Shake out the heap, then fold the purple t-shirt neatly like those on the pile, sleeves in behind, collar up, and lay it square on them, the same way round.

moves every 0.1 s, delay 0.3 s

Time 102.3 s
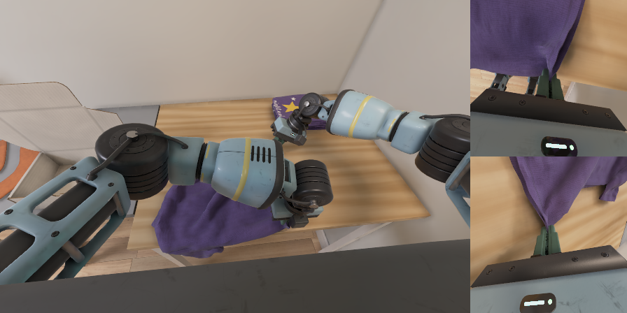C552 R532631361449586495414449492002e599561301 L537632294500600500600500509002e462560295 E495552

hold
hold
R500500500501500500524 L500500500500500500523
hold
hold
hold
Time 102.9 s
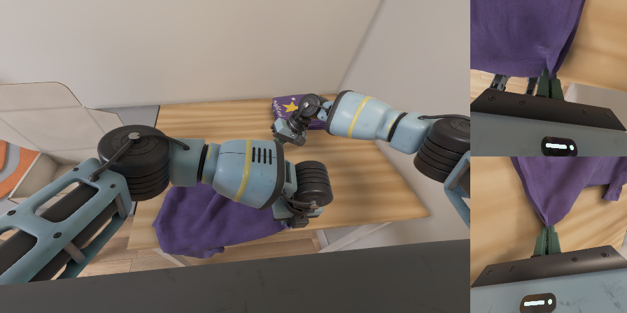C552 R532632361450587495414450492002e598561301 L537633294500600500600500509002e462560294 E495552

hold
hold
R502494500 L500493500
R504488500500500500503 L500486500500500500503
R507484501 L499481500
R508482501499500500504 L499479500500500500505
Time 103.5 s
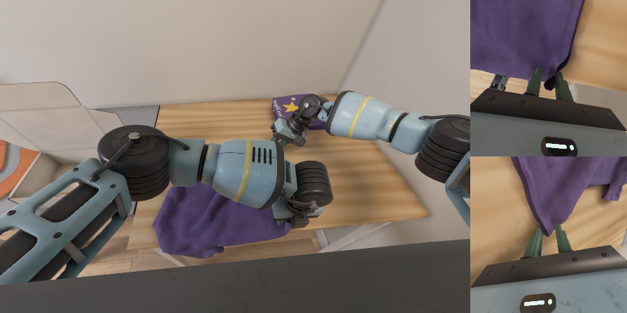C552 R532632361450587495414450492026e599561301 L537633294500600500600500509025e462560294 E495552

R508481501 L499477501
R506482500500500500500 L498477500
R505484500 L497478500
R504487500500501500503 L497480500500501500503
R502490501499505499500 L495484502499506500500
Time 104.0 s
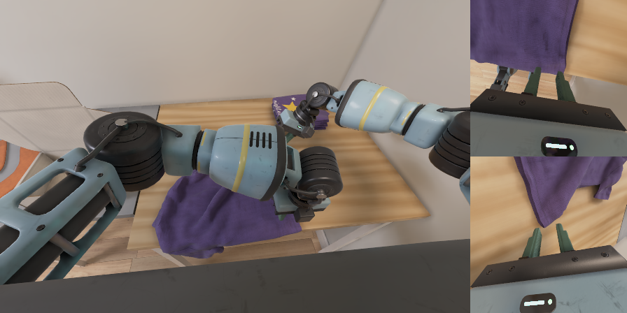C552 R536623362450587495414450492030e602557300 L537623294500600500600500509030e461555296 E495552

R501493501498511497500 L493486505499511500500
R500495501497513496500e503488500 L487487509500514501500
R500494501497513497503 L483486513500515500504
R500494501497514497500 L479486516500515500500
R500495500497514496500 L475487519500515500500
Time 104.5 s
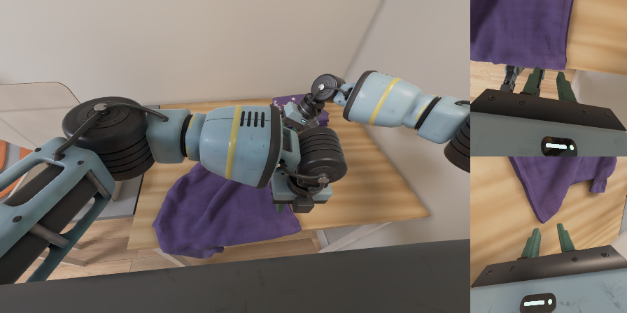C552 R538617362452588498412452500033e605553299 L535613295500600500600500500033e458549297 E495552

R500495500498513496500 L473488522500514500500
R500495500498513497503 L471489523500514500504
R500496500497513497500 L470490524499515501500
R500496501497513497500 L469491525499515501500
R500496500497513497500 L470493525500514500500
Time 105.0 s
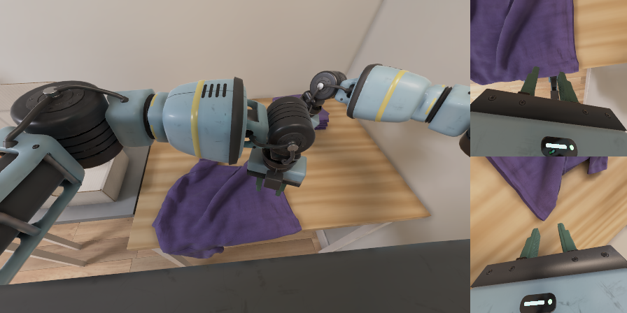C552 R538613362459591506413459528039e607547299 L521605306500600500595500470041e446544299 E495552

R500496500497514496503 L471494523500514500503
R499496499497514496500 L473495522500515500500
R499496500498513497500 L475497521500515500500
R500497500498513497500e496489502 L476499520501514501500
R499497499497513497503 L477500519501513501503
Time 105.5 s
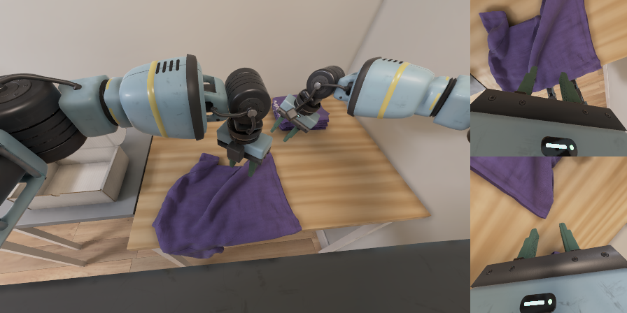C552 R538611362465593510420465549042e606543299 L506601318500600500585500447044e431542299 E495552

R499497499497513496500 L478501520501512501500
R500497499497514496500 L477502520501512501500
R499497499497514497500 L477502520502513501500
R500498499498513497504 L477502521502513501500
R500498499498513496500 L478503521501513501500
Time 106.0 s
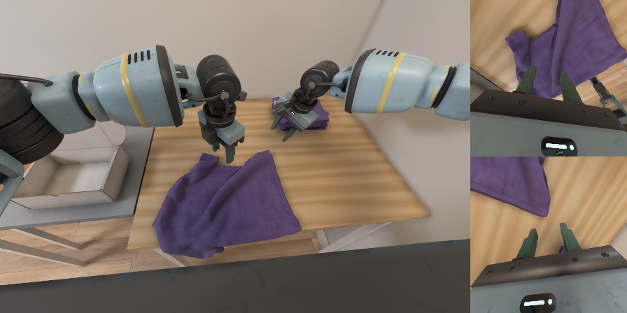C552 R537609362475596513435474571045e604538301 L492600330499600501567501425047e423541298 E495552

R499498499497513497500 L479503520501513501504
R499498499497513497500 L479504519501513501500
R500498499497513496500 L479504518501512501500
R499499499497514496500 L481504518502513500500
R499499499498514497504 L482503517502513500500
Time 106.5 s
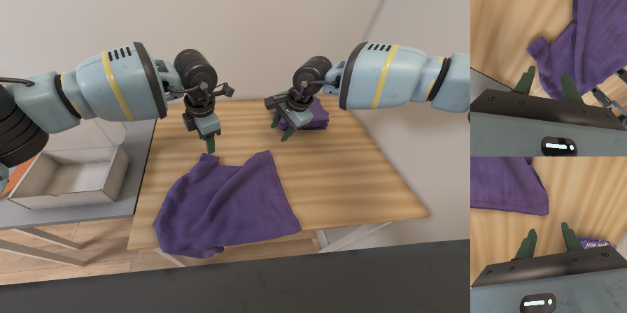C552 R537608361483598513452480585049e600535302 L481602340498600504548504412051e417542297 E495552

R500499499498513497500 L484504515501513501500
R499499499497513497500 L487504513501513501503
R499500499497513496500 L489504511502512501500
R499500499497512497500e489494503 L490503509502511501500
R500500499498508498500 L495502505501507501500
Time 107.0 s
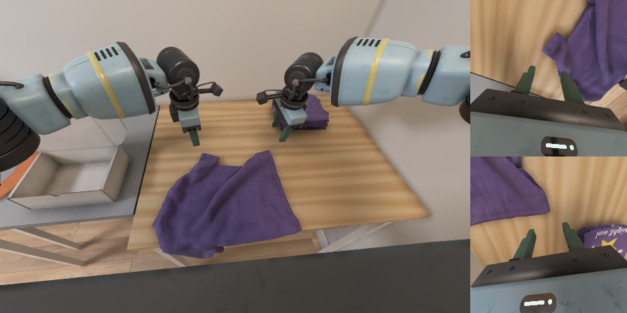C552 R537607360494599511477488597053e596533304 L470604351499600507523507403051e413543296 E495552

L498500502500503500500
hold
hold
hold
hold
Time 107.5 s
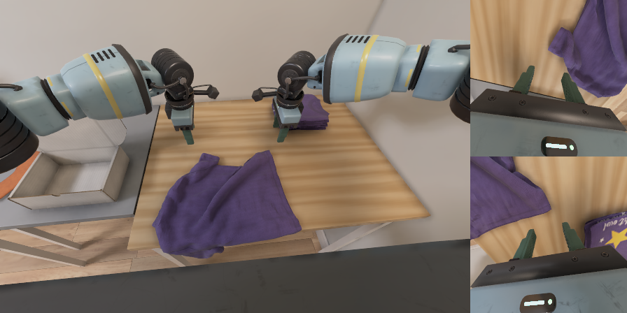C552 R536608360499600508491492599053e592531305 L467605354499600509509509401054e412544295 E495552

R500504500e502507501 L501504500
R500512499e506524503 L501513499499500500500e499514503
R500522499499500500500e509539504 L500522499e497526504
R500525500e509543504 L500525500e495532504
R500525500e508542504 L500525500e496533504
R500519501e506535503 L500519500e496527504
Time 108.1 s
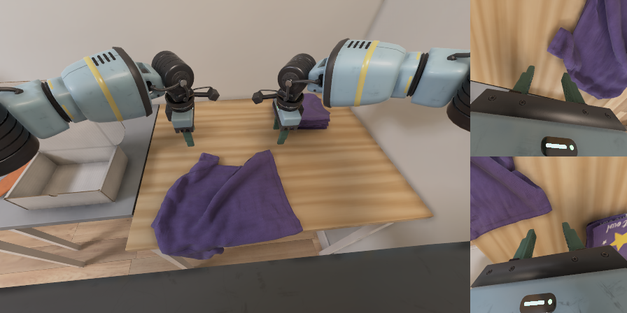C552 R536609358499600508491492599053e593533304 L467607352499600508509508401054e412544294 E495552

R500517501e505532502 L500517500e497525503
R500515501e504529502 L500515500e497523503
R500515501e504531502 L500515501e497523503
R500511501501500500500e505532501 L500512501501500500500e497524503
Re504525500 Le499516502
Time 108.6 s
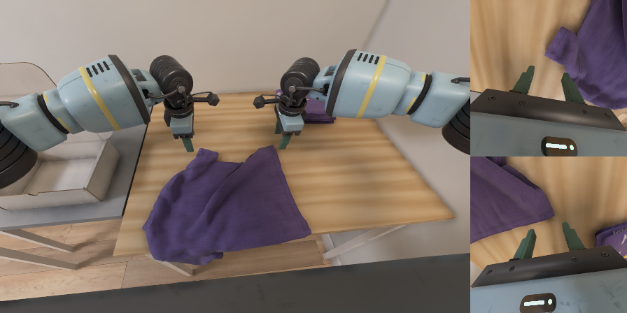C552 R537609353499600507491493599053e597542301 L467606346499600508509508401054e410548291 E495552

L500498500
L500498500
hold
R500502500
hold
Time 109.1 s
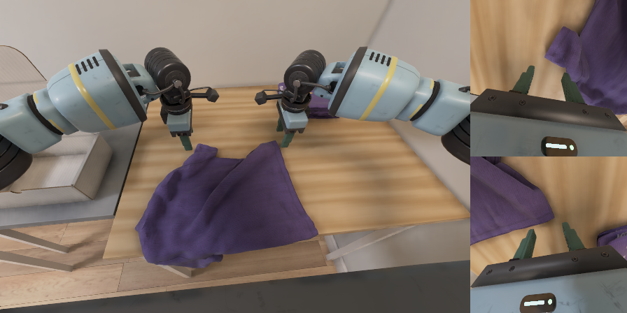C552 R537604351499600508491491599053e599547299 L468601344499600509509509401054e409549289 E495552

R498501499 L503502500499502500500
R494502498498499500500 L508504500498505500500
R491504498497498499500 L511507499497506500500
R490504497497498499500 L513508500497507500500
R490505497 L513508500497507500500
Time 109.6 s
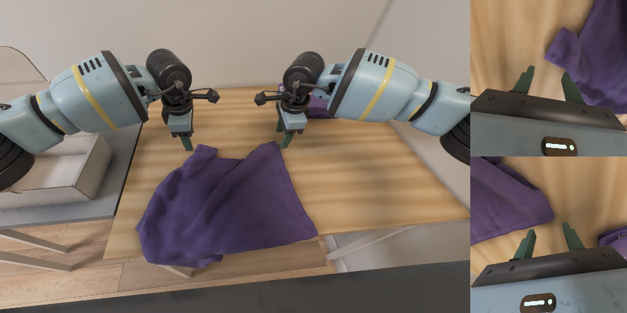C552 R537604351499600508491492599053e599547299 L468602344499600508507508401054e410549290 E495552

R490505497498499500500 L513508499497507500500
R492505498497499499500 L510509499498507500500
R494505499497499499500 L507509500498506500500
R497507499498499500500 L503509500498504500500
R499507499 L502508500
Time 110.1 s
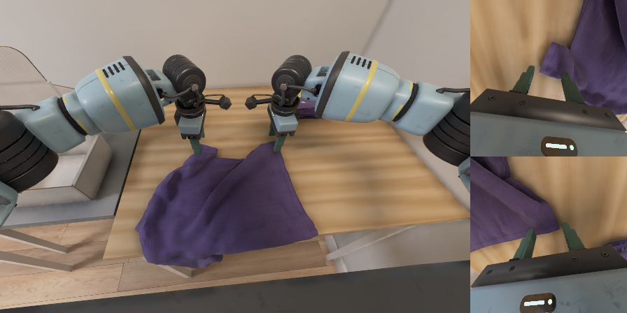C552 R531607349500600503488497599053e594548301 L475606344500600502494502400054e417551292 E495552

R500507499 L501508500
R500508500 L500508500
R500509500 L500508500
R500508500 L500508500
R500507500 L500507500
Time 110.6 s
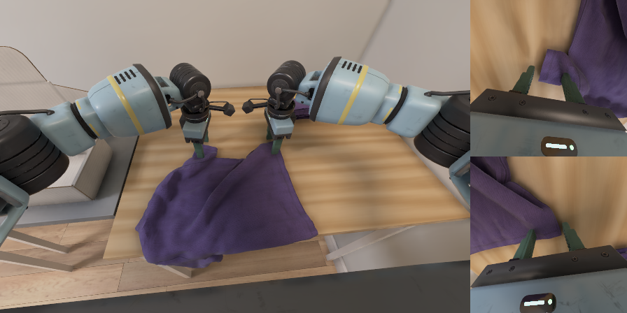C552 R530610349500600500487500599053e591550302 L477611344500600500489500401054e420553292 E495552

R500506500 L500506500
R500505500
hold
hold
R500504500500500500494 L500503500500500500493
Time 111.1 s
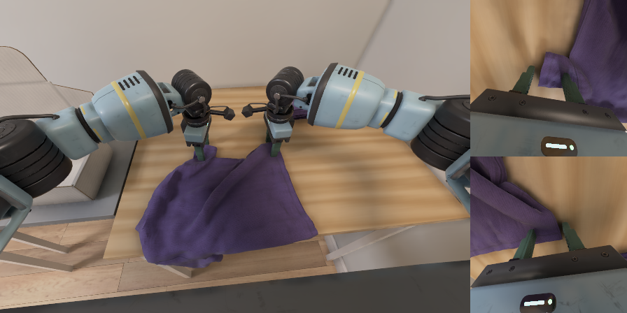C552 R530613349500600500487500599053e591552302 L477614344500600500489500401054e420555292 E495552

hold
hold
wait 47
R500504501501501500490 L499503501500500500493
R500504501501501500490
R501504501500500500490
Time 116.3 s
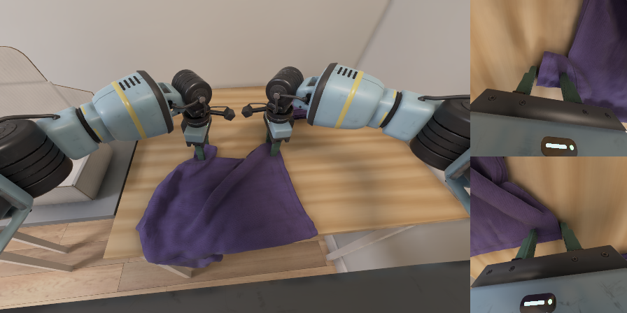C552 R530613349500600500486500599047e591552302 L477614344500600500489500401048e420555292 E495552

hold
hold
hold
R500504501501500500503
hold
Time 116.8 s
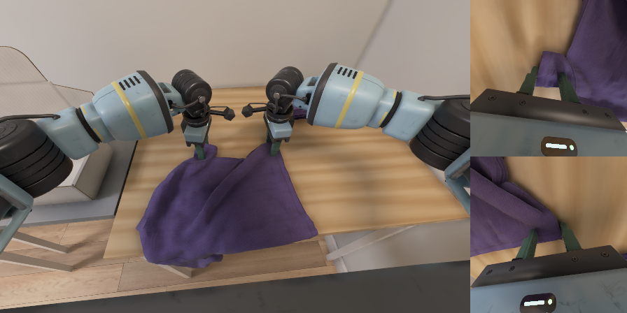C552 R530613349500600499487501599039e591552302 L477614344500600500488499401041e420555292 E495552

hold
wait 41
R501504500500500500490 L500502501501500500490
R501504500500500500490 L500502501501500500490
R501504501501501500496 L499503501500500500490
R501504501501501500503 L499503501500500500503
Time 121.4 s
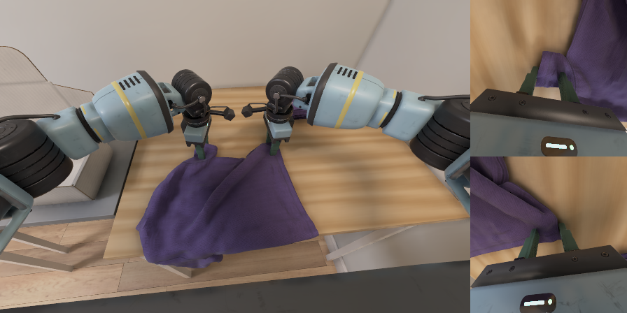C552 R530613349500600500486500599041e591552302 L477614344500600500488500401041e420555292 E495552

hold
hold
R501504500500500500490 L499502501500500500490
R501504500500500500490 L499503501500500500490
R501504500500500500490
L500502500500500500503
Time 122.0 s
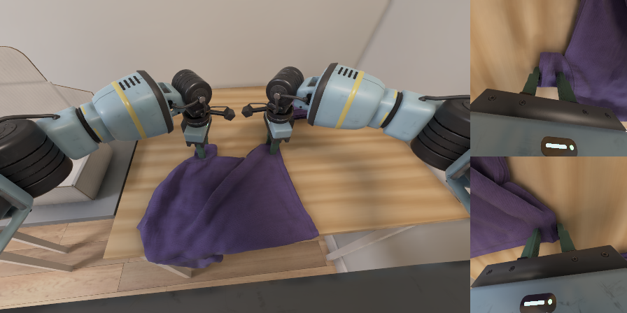C552 R530613349500600500487499599034e591552302 L477614344500600500488500401034e420555292 E495552

hold
hold
hold
R500504501500500500503
R500504501500500500495 L500503501500500500490
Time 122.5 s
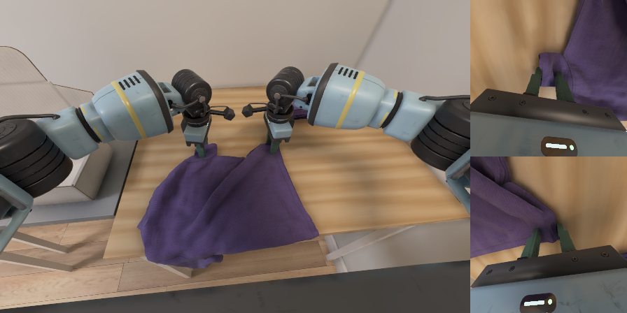C552 R530613349500600500487500599028e591552302 L477614344500600500488500401027e420555292 E495552

L500503500500500500490
hold
L499503501500499500503
hold
L500503500500500500500
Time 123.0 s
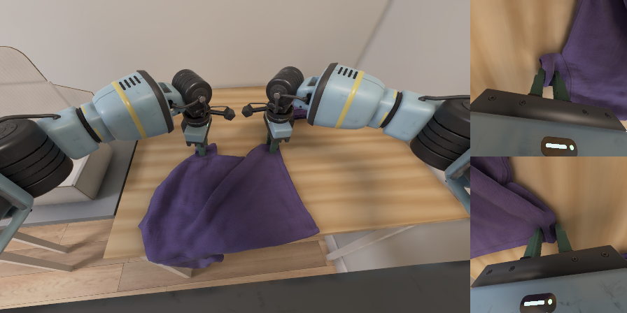C552 R530613349500600500487500599027e591552302 L477614344500600500488500401017e420555292 E495552

R501504501501500499492 L500503500500500500490
L499503500500500500490
R501504501500500500500
L499503501500500500503
hold
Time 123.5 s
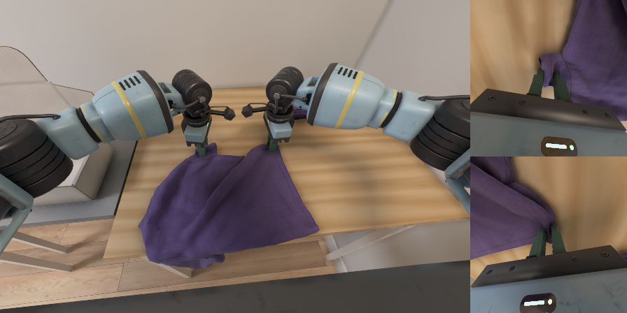C552 R530613349500600500487500599011e591552302 L477614344500600500489500401018e420555292 E495552

hold
R501503501500501500496 L499503500500500500493
hold
hold
hold
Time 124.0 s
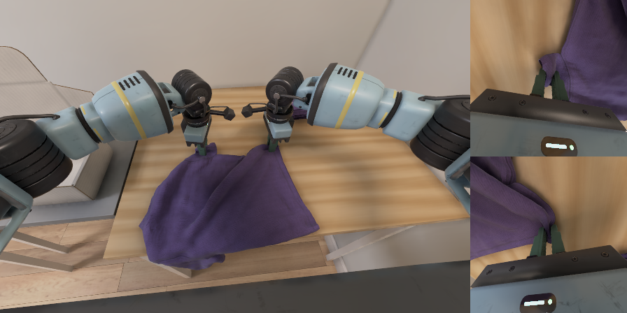C552 R530613349500600500486500599011e591552302 L477614344500600500488500401014e420555292 E495552

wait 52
R501500501 L499500501
R502498502 L499496502501500500500
R502496502500500500495 L499494504502500500500
R502495501 L499494504502500500500
R502496502 L498496504502500500500
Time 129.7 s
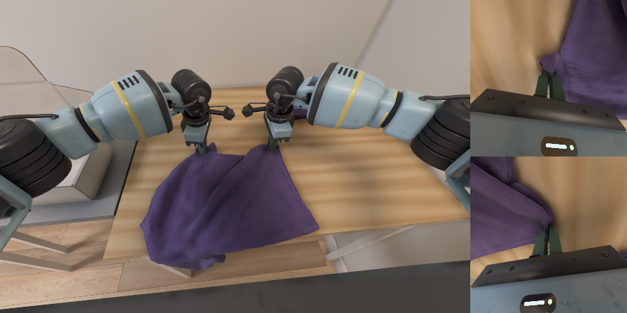C552 R530613349500600500487500599006e591552301 L477614344500600501488501401006e420555292 E495552

L498499505503499500500
R501499503 L497500506503499501500
R502500503 L497500507503500501500
R502500504 L497499508503500500500
R502500504501501500500 L497500508503500500500
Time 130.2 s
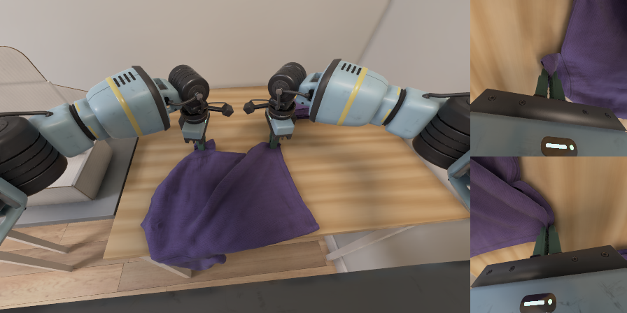C552 R531611350500600500487500599004e591551301 L476612346500600505489504401006e419553292 E495552

R501500504 L496500509503500500500
R502500505 L496500510
R502500506 L496499511502499500500
R502500506 L496500511503499500500
R502500505 L495500511503500500500
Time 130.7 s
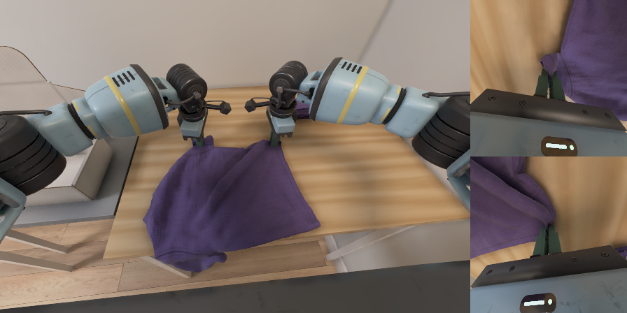C552 R532611352500600501488499599004e591551302 L474611350499600510489510401006e419553292 E495552

R502499506 L495500511503500500500
R502499506 L496500512503500501500
R502500506500501500500 L495500512503500501500
R502501506 L495500512503499500500
R501500506 L494500512503499500500
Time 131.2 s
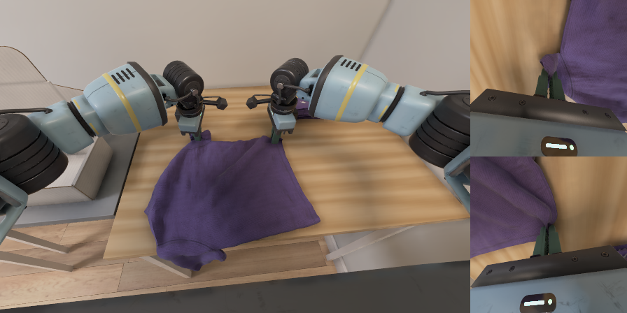C552 R533611355500600501488499599004e590550302 L471611357499599515490515402006e420552292 E495552

R501500506 L495500512502500500500
R502500507 L495499512502500500500
R502500507 L496499512503500500500
R502500506 L496500512503500500500
R502500506500501499500 L495500512503500500500
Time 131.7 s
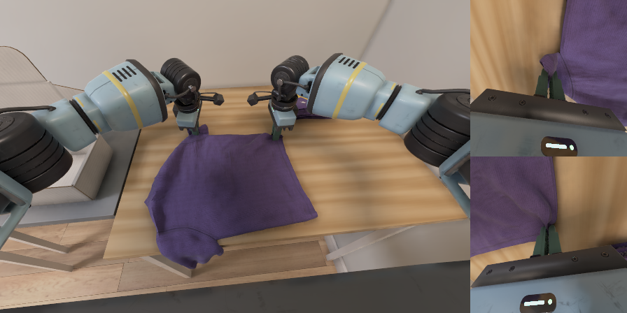C552 R534611358500600500489500599004e588550303 L468611364498598519490519402006e422552293 E495552

R501500506 L495500512503499500500
R501500505 L496500511503499501500
R502500505 L496500510503500501500
R502500505 L496500510503500500500
R501500505 L496500509503500500500
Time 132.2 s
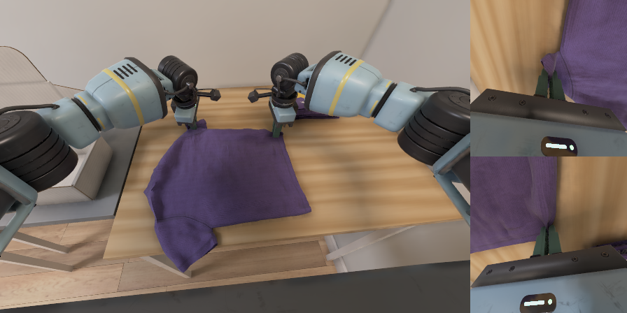C552 R535611362501600500490500599004e585550303 L466611370498597525491524403006e424552293 E495552

R501500505 L496500508
R501500504500501500500 L497500507502499500500
L498499505502499500500
hold
L499500500
